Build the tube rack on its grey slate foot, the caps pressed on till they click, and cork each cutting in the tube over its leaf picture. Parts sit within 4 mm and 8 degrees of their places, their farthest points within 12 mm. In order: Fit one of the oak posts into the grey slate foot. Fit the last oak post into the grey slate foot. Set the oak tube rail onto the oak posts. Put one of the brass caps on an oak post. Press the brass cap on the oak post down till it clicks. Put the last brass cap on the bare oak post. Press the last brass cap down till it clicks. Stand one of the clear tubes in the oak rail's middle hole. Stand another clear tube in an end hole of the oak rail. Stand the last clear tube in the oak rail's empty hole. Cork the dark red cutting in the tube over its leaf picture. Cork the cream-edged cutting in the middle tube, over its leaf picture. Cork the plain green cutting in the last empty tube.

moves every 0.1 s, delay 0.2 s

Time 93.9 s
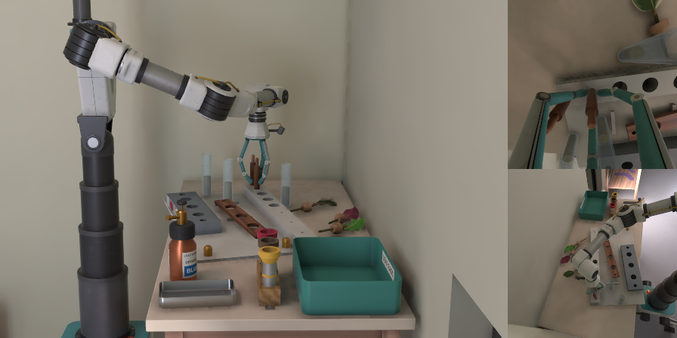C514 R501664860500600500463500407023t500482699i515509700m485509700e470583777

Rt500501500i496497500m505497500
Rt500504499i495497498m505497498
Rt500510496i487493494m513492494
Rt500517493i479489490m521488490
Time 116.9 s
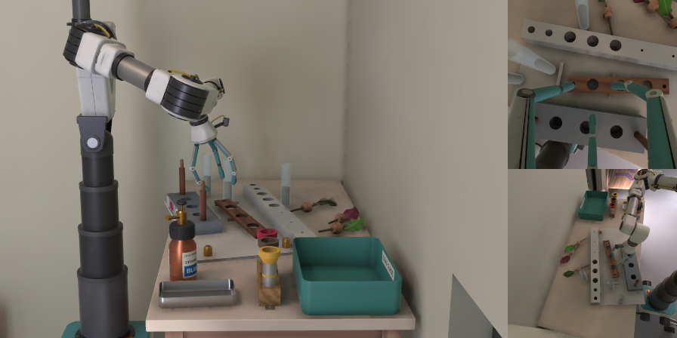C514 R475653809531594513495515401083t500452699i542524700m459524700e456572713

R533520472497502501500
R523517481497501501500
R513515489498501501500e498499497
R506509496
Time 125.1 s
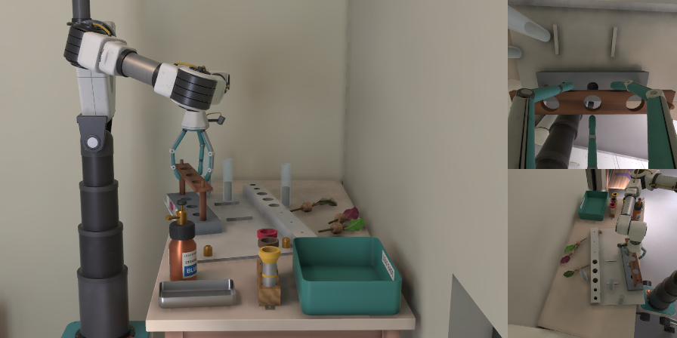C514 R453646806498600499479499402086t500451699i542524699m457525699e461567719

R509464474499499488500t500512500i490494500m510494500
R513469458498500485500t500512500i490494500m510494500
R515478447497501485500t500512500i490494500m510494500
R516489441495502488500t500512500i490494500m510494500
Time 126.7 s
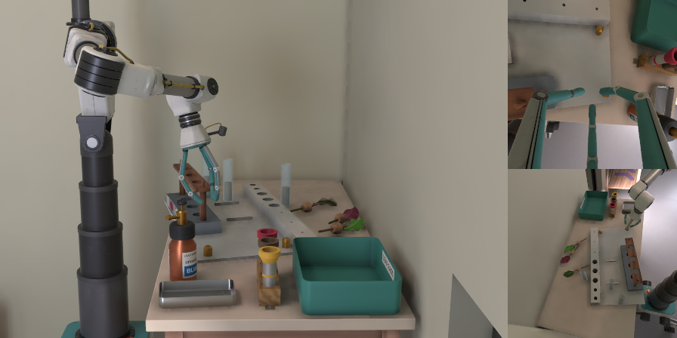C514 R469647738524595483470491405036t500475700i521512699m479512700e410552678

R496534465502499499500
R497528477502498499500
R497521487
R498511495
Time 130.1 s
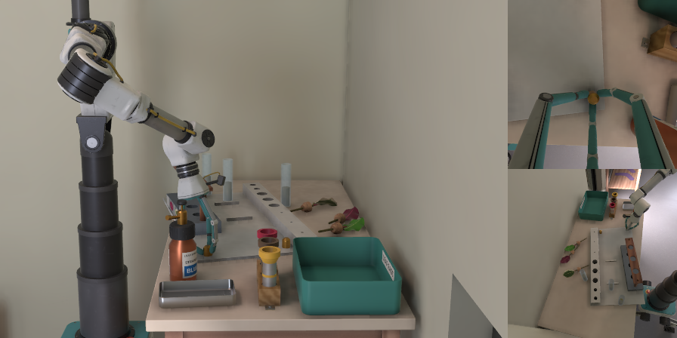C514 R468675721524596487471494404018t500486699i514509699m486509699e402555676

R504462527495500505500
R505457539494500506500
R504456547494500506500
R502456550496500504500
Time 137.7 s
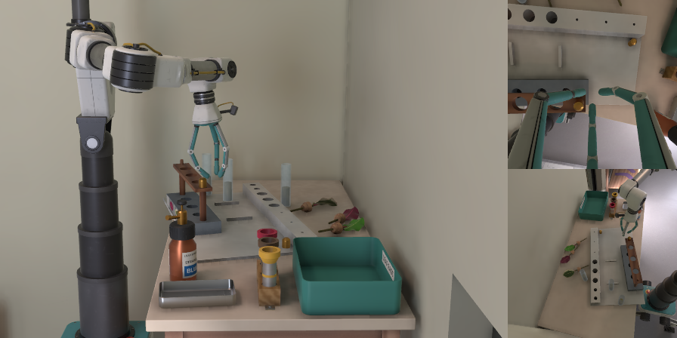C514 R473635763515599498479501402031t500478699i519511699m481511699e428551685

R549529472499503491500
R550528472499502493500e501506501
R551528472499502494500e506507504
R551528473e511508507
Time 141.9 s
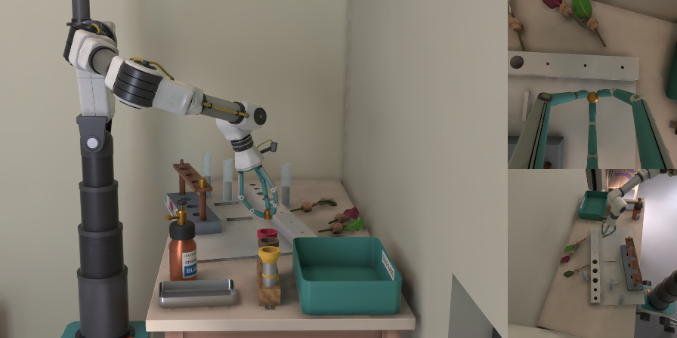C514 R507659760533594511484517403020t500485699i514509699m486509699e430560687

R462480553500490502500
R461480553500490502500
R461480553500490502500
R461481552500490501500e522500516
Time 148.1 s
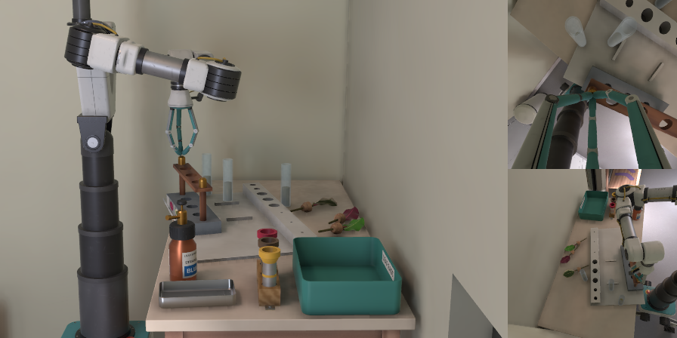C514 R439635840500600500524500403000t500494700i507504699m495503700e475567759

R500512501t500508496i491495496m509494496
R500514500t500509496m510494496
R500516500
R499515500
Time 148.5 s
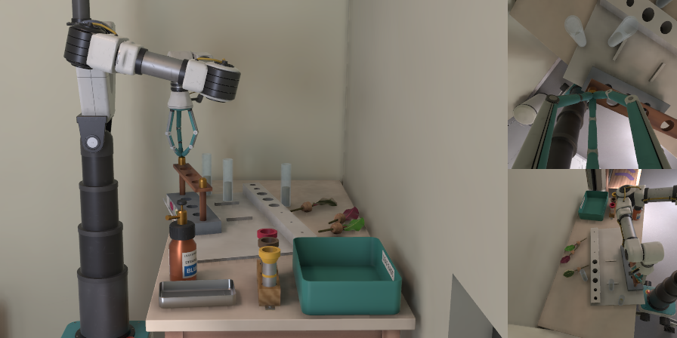C514 R440636840500600500524500403000t500495699i506504699m495503699e475567759

R499515500t500508498
hold
hold
R500504500t500506498i494496498m506495498
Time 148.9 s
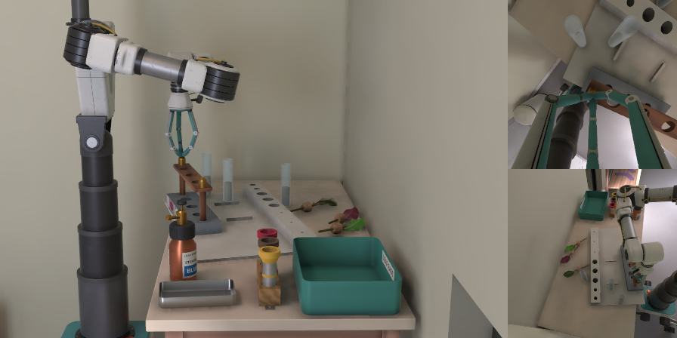C514 R439636840501600500524500403000t500495699i505504698m497503698e475568759

R500493500499499500500t500494500i504502500m495502500
R500486500500494498500t500479501i517509502m482509502
R500481501502487496500t500474501i521512502m477513502
R501484501503482494500m482510501
R504491501503479493500i508504500
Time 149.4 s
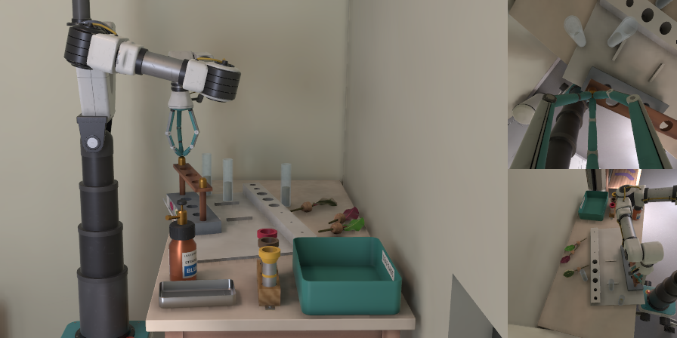C514 R440635840501600500525499403012t500487699i511507698m491506698e475567759

R507496501503478493500
R508498501502478493500
R508499501502478493500
R508500501502478492500
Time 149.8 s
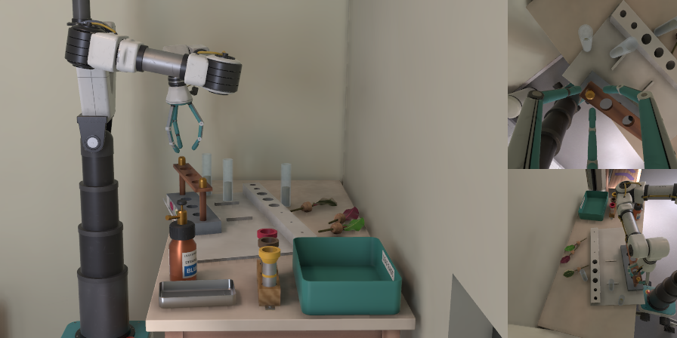C514 R442631840508600505547500412051t500468700i527516700m473516699e476562758

R508500502502478492500
R509500502501478492500
R510500502501478493500
R511500502500478493500
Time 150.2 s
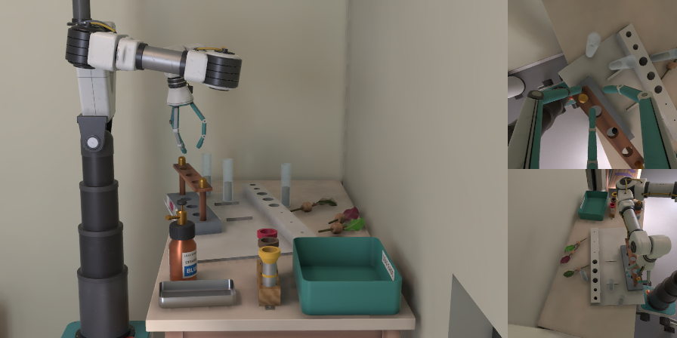C514 R446631840515598510569497427051t500468700i528516700m473516699e476559755

R511500503500478493500
R511500503499478492500
R512500504499478492500
R513500504499478493500
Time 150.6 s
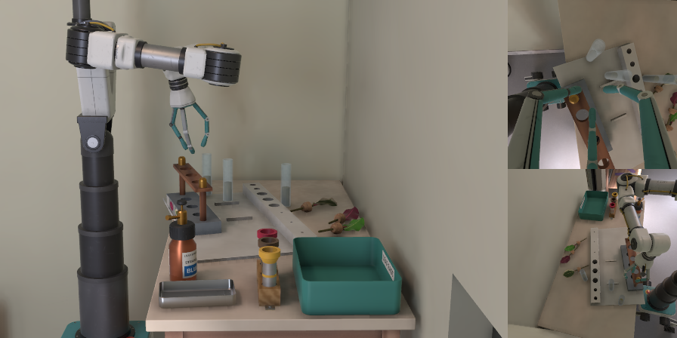C514 R450631841520597516585491448051t500468700i528516700m473516699e476555752

R514500504498478494500
R516500505497478494500
R517500506497478493500
R518500506496478493500
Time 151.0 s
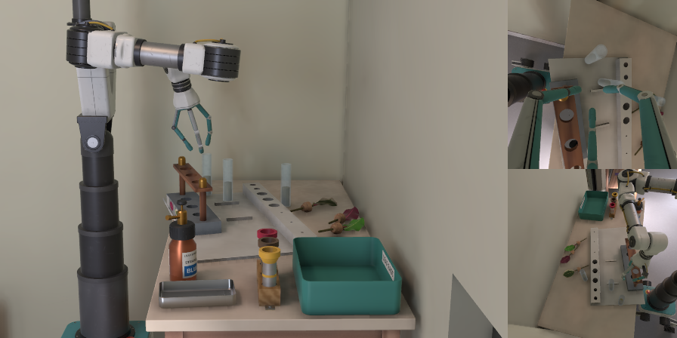C514 R455631843523595520594483472051t500468700i528516700m473516699e476552749

R518499506496478494500
R520498507495478495500
R521498508494479495500
R522499509493479495500
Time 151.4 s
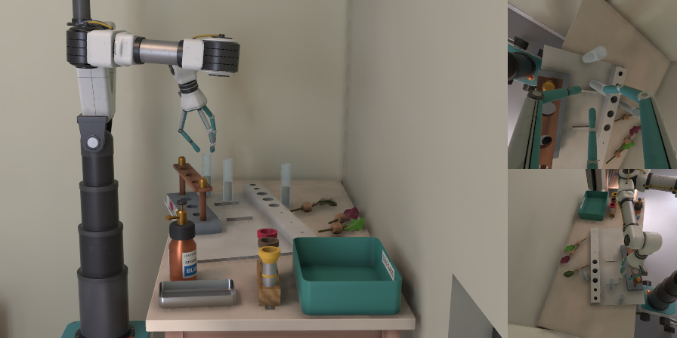C514 R461631845525594523597475498051t500468700i528516700m473516699e476549747

R522499510493479495500
R522500510493479496500
R521501509494480496500
R518503508495483497500
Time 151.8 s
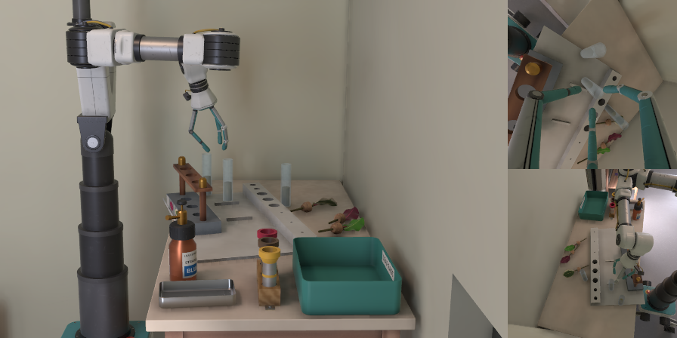C514 R469631847525594522592470525051t500468700i528516700m473516699e476545748

R511504506496487497500
R506505505497491498500
hold
hold
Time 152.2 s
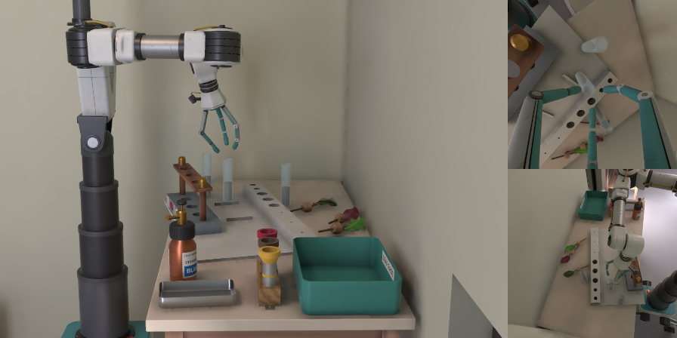C514 R476632850524595521584469546051t500468700i528516700m473516699e476543750

hold
hold
R500507501498500502500
R500515501496500504500
R501522501495500505500
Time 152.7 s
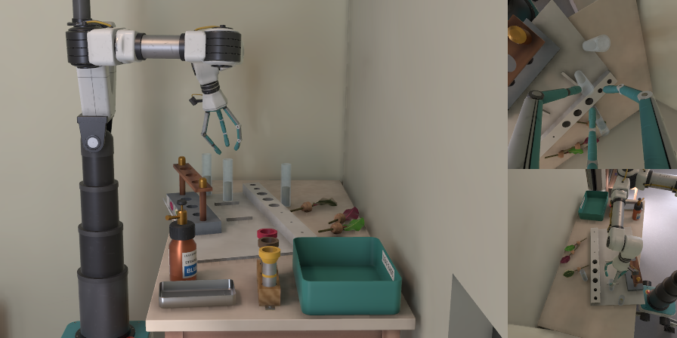C514 R476633850524595521581469550051t500468700i528516700m473516699e477543751

R500524502495500505500t500504500i497499500m502499500
R500521502t500506500i495498500m504498500
R499517501498500502500t500506500i495497500
R499510501t500506500i495497500m504498500
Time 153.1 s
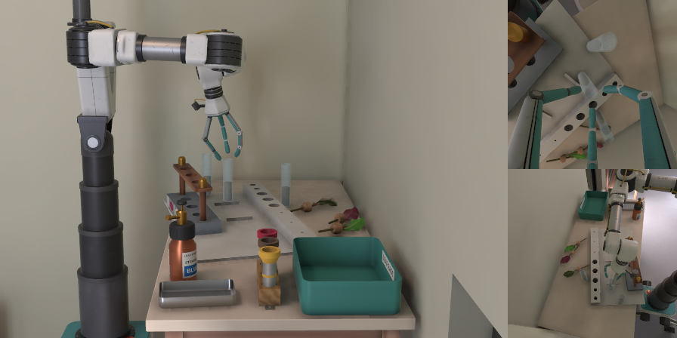C514 R477639850519597516582475551050t500469700i527515700m473516699e477547754

Rt500506500i496497500m504497500
Rt500506500i495497500m504497500
R499499501t500506500i495497500m504498500
Rt500501500i499500500m504498500
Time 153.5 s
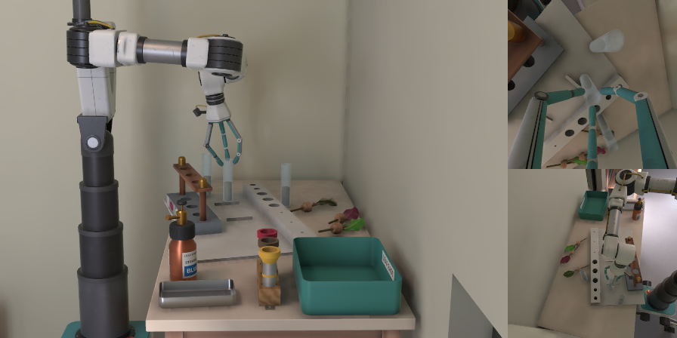C514 R476644850517597514583478551035t500478700i521512700m478513699e477550756

Rt500503499i496497499m504498499
Rt500507497i490493496m508495497
R499498501t500509497i488492496m509494497
R499490500i489493496
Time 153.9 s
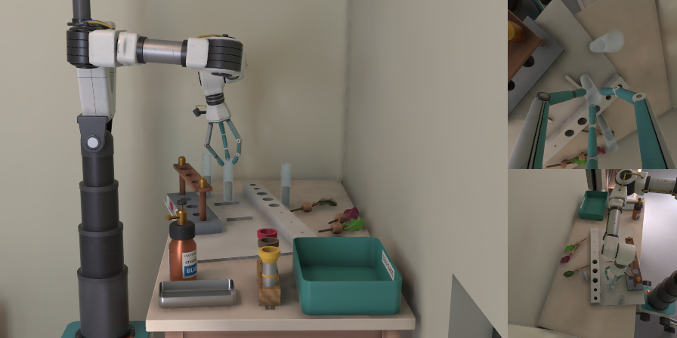C514 R476644850517597514583478551031t500480700i520512700m481511700e477550755

R498479498500499500500m510495497
R494468489500496500500
R489462478499493500500
R485458467499492499500
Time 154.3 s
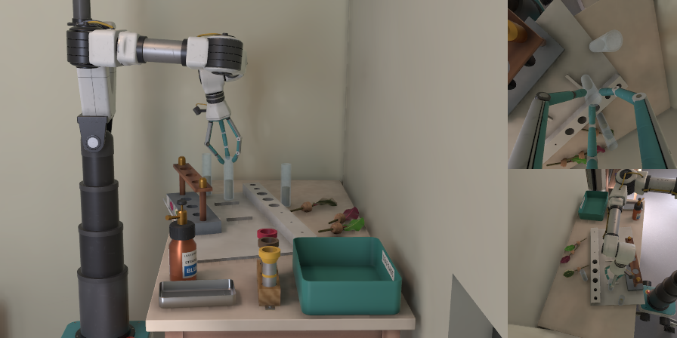C514 R476642850517597514583478551029t500481699i518511700m481511699e477548755

R481458460499492499500e486470454
R477459456500492499500
R475461455500492499500
R472464454500493499500
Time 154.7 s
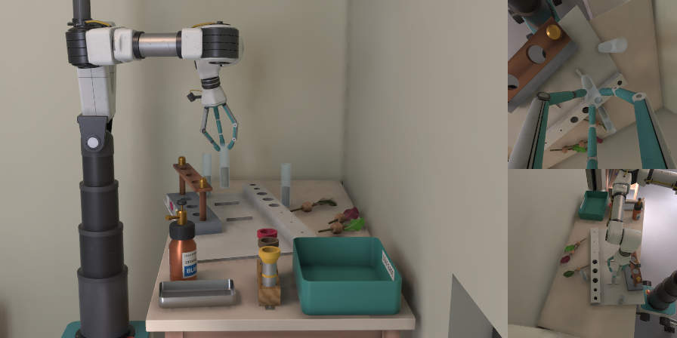C514 R472628840517597515578477558029t500481699i518511700m481511699e475539743

R471466454499493499500t500510497i487492496m512494496
R470468454498493500500t500508498i489493497m511495497
R469471455498492501500
R470478460497492503500t500509498i487492496m512494496
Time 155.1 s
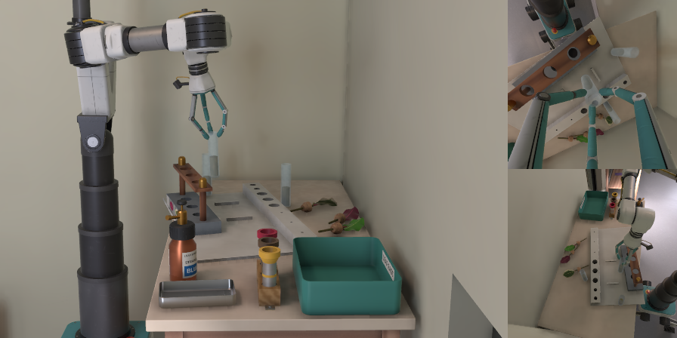C514 R464616824517597518572475565029t500481699i518511700m481511699e466531725

R473485466497493504500t500508498i488493496m510494497
R480495477497494504500t500509497i487493495m512493496
R486502486498496503500t500507498i489494496m510495497
R492505494499497502500
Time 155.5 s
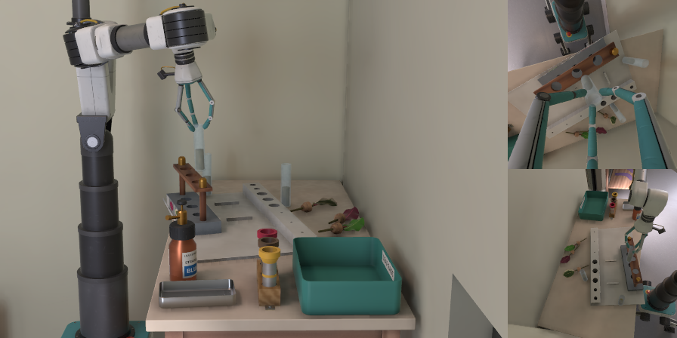C514 R454607808514598517566478572029t500481699i519511700m481511699e456529710

hold
hold
R499499502499500500500
hold
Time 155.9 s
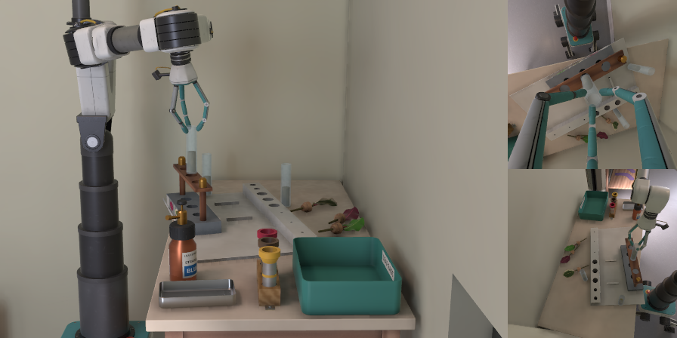C514 R451608804510598516563481575029t500481699i518511699m481511699e453530706

hold
hold
R498501501500500499500e495499495
R497503501e495499495
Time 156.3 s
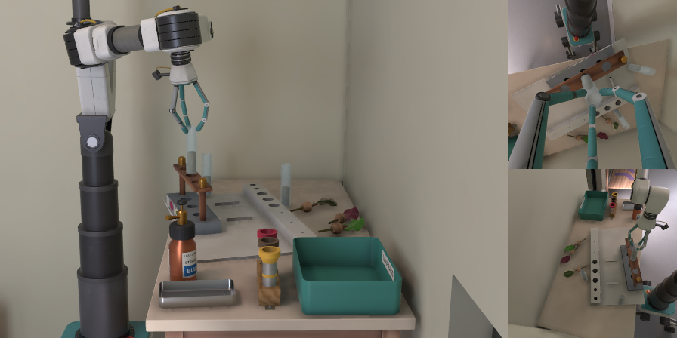C514 R451608804510598515563482575029t500481699i518511699m481511699e453530706

R497505501
R498505502
R499506502
R499505501
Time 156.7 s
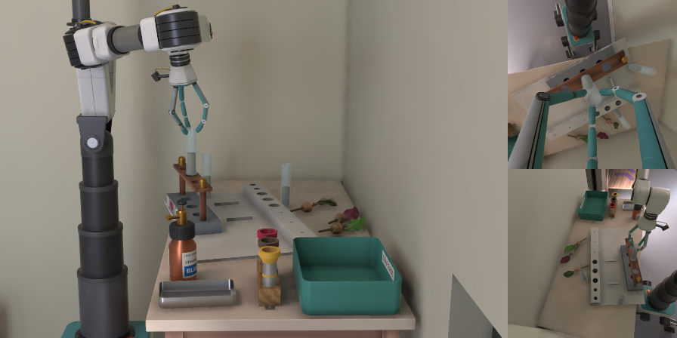C514 R450610804511598515563481575029t500481699i518511699m481511699e453529706

R499503501
R498501501
hold
hold
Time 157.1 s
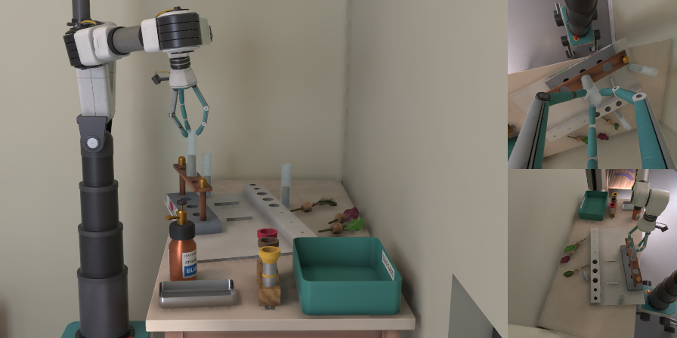C514 R450612804511598515563481575029t500481699i518511699m481511699e453530707

hold
R499508501
R499516501
R499525501
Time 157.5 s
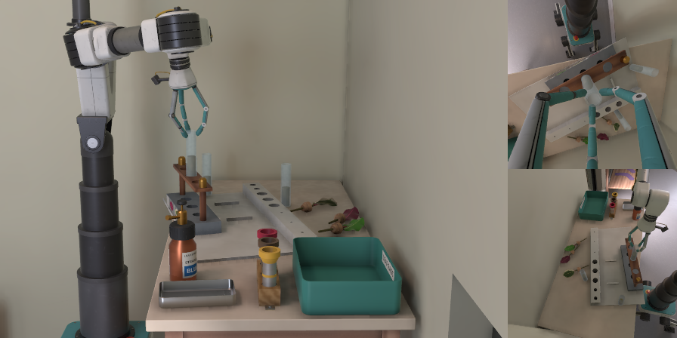C514 R450612804511598515563481575029t500481699i518511699m481511699e454531707

R499527501
R499529501
R499529501
R499530501
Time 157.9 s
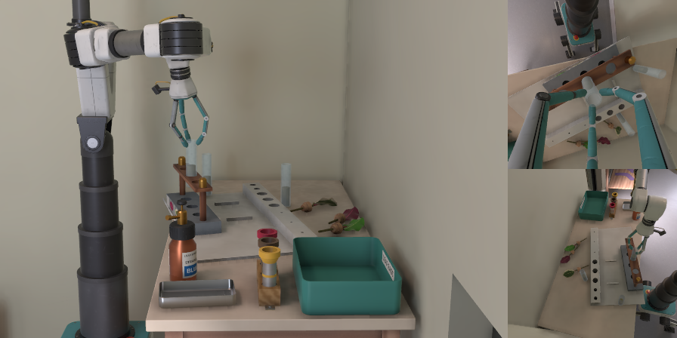C514 R450620804511598515563481575029t500481699i518511699m481511699e455535707

R498529501e500515499
R499524501
R499519501
R499514501
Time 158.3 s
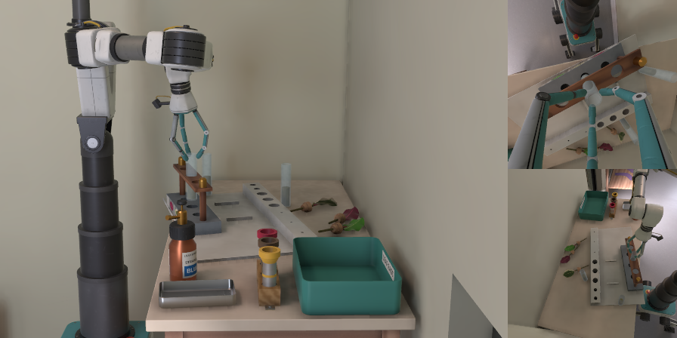C514 R450631804511598515563481575029t500481699i518511699m481511699e456541708

R498512501
R499511501
R499512501
R499513501
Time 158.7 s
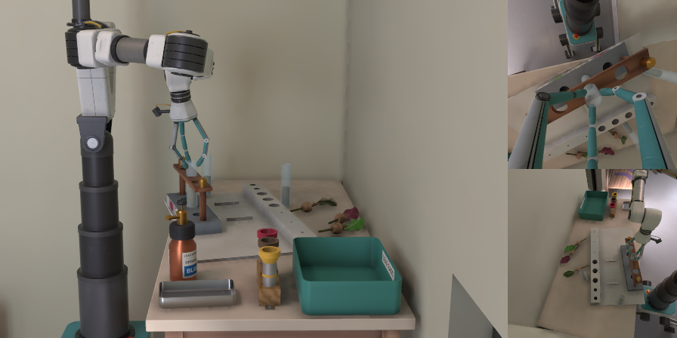C514 R450636804511598515563481575029t500481699i518511699m481511699e456544708

R498512501
Rm511496496
R499503501
hold
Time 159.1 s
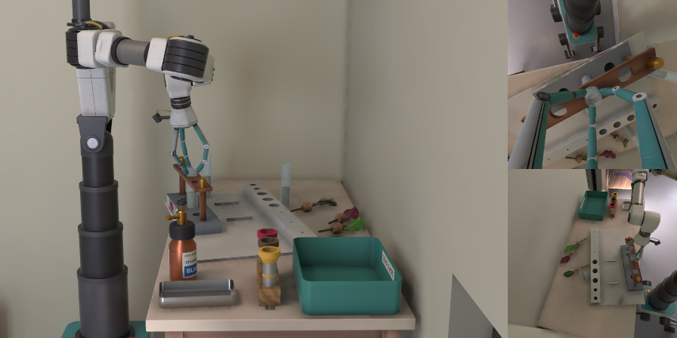C514 R450641804511598515563481575029t500481699i518511699m481511699e457547709

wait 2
R499499502t500505499i492494498m508496498
R499498502t500502499i497498499m503499499
Rt500499500i500501500m499500500
R499497501t500499500i501501500m499501500
R499495501t500498500i501501500m499501500
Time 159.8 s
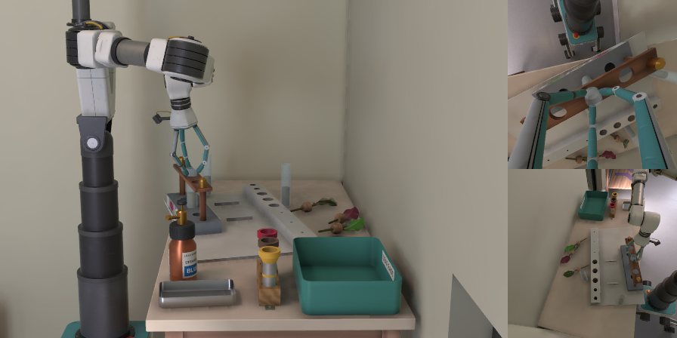C514 R450641804511598515563481575030t500481699i519511700m481512699e457548709

R499493501t500498500i502501500m498501500
Rt500493500i505502500m495503500
Rt500489500i508504500m491505500
Rm494503500
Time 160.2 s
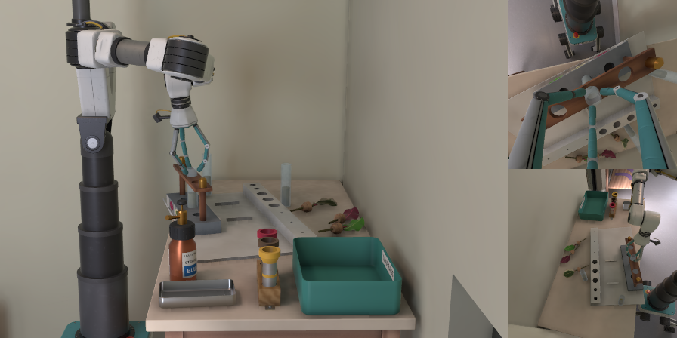C514 R450640804511598515563481575034t500478699i521513700m479513699e457547709

hold
hold
R498487501
R499477504500501499500t500501500i499499500m501499500
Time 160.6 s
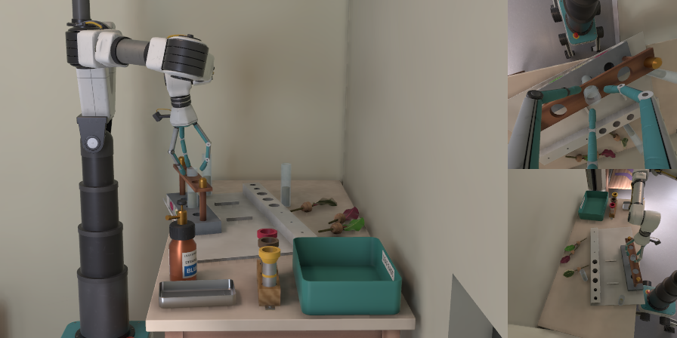C514 R450639804511598515563481575053t500468699i528517700m471517699e457547709

R503472519502506497500t500504499i494496498m505497499
R506478537504511495500t500501500i499499500m501499500e524491531
R509487554506516495500e535498549
R511494564507519495500t500498501m498501501
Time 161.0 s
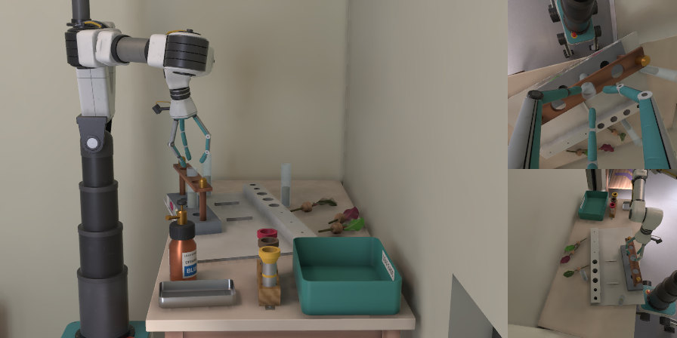C514 R451633807513598516565479573047t500470699i525515699m474515699e457544709

R509499567508520497500
R508500567509520499500
R507500567510521502500
R506499567510521503500
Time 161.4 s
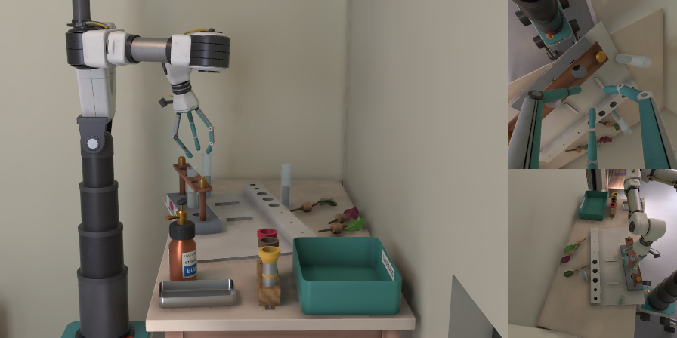C514 R455631828522595520578471555051t500468700i527516700m472516699e470544731

R505499566509521505500
R504499565508519506500
R503500560506517507500
R502502551505515506500
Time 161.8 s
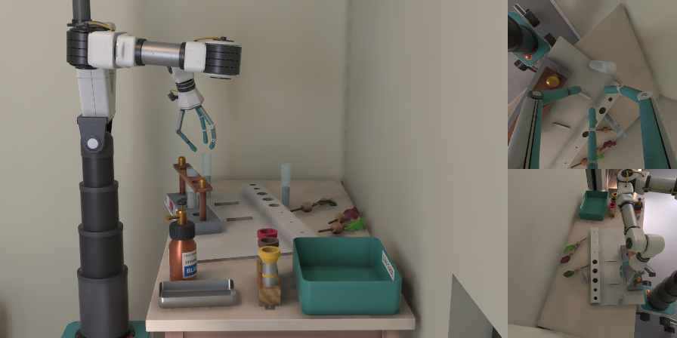C514 R457631851523594524591470530051t500468700i527516700m472516700e476551752

R501505538503511505500
R500507524502507503500
R500506512501504502500
hold
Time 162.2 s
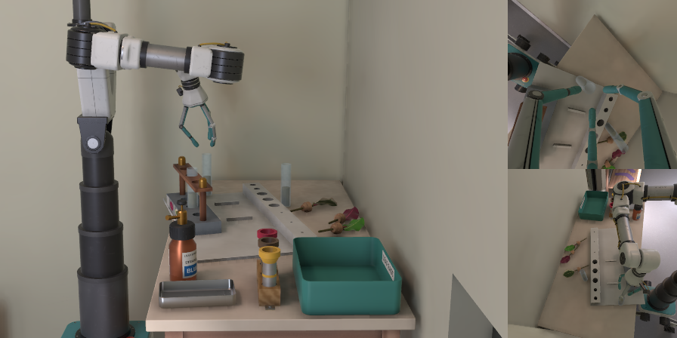C514 R458632868520595525596476513051t500468700i527516700m472516700e478556768

hold
hold
R499507502498500502500
R500515502496500503500
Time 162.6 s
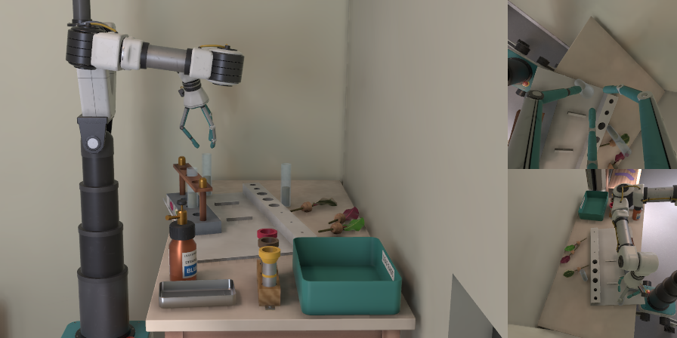C514 R458633870519595525597478510051t500468700i527516700m472516700e477558770

R500522503494499505500
R500523503494499504500t500503500i497498500m503499500
R499521502t500506500i495497500m504498500
R499517501498500501500m504498500
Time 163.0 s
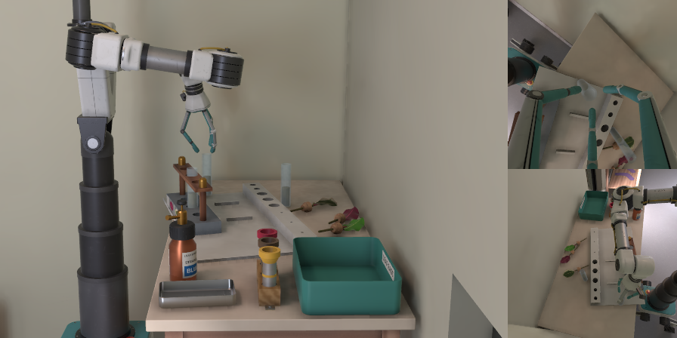C514 R458638870515597521598482512051t500468700i527516700m472516700e477560772

R499510501t500506500i495497500m504497500
Rt500506500i495497500m504497500
R499501501t500506500i495497500m504497500
Rt500506500i495497500m504498500
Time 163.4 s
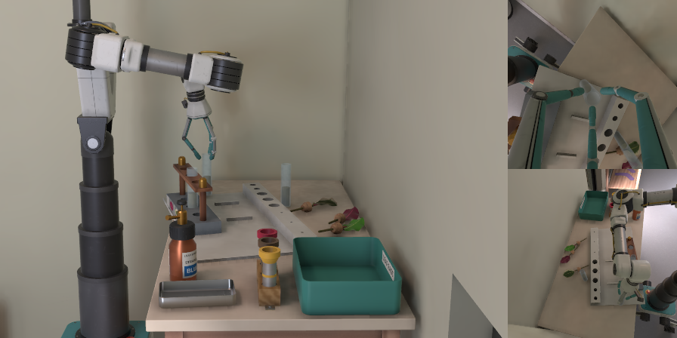C514 R458644870514597518598484512037t500476700i521512700m478513699e477563774

Rt500500499i499500500m504498500
Rt500504499i494496498m505497499
Rt500509497i489493496m510494497
R499498501
R499491501
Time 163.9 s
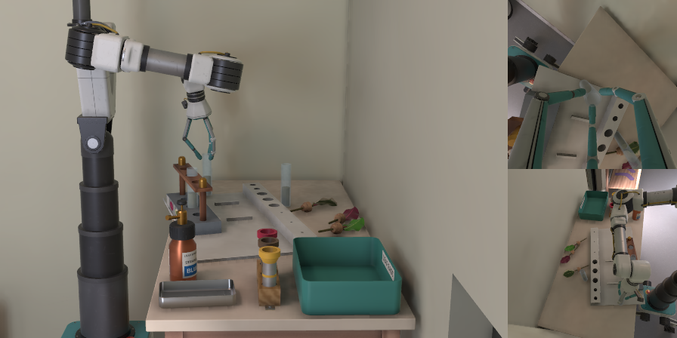C514 R458644870514597518598484512031t500479700i519511700m481511700e477563774

R499481499500501500500
R499470490500502500500t500507498m510495496
R499462480500503499500
R498458468500504498500
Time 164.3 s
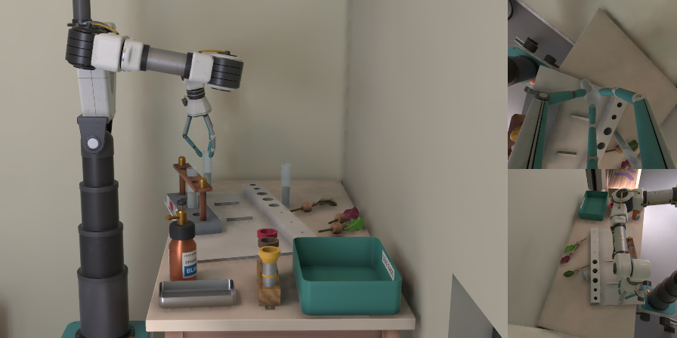C514 R458641870514597518598484512029t500480699i518511700m481511700e477562773

R495457461500503498500
R492458456500503497500
R489460454
R486462454499501498500
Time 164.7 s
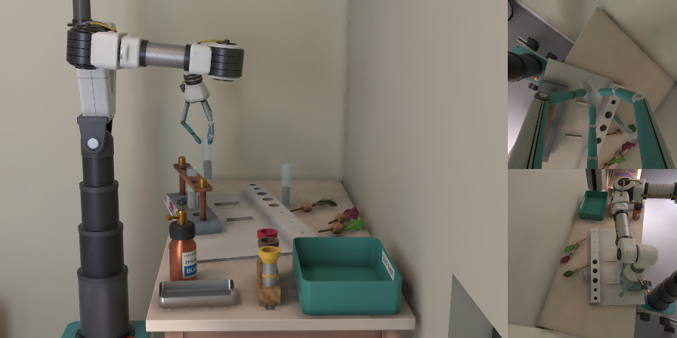C514 R458627859516597518598482508029t500480699i518511700m481511699e478554765

R483464453499501499500t500508498i488493496m511494497
R480468454498502500500t500507498i489493496m509495497
R478471455498502502500t500508498i488493496m510494497
R477479460498502504500t500509497i487492495m512493496
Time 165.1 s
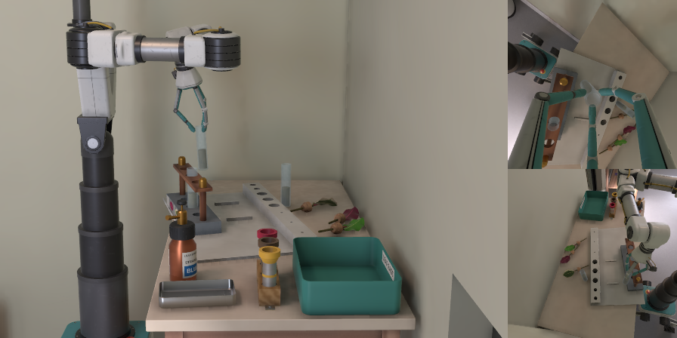C514 R454614842519596518598479506029t500480699i518511700m481511699e476545750

R478486466498503505500t500508498i489493496m510495497
R482496477498503505500
R487503487498502504500t500507498i490494497
R493505495
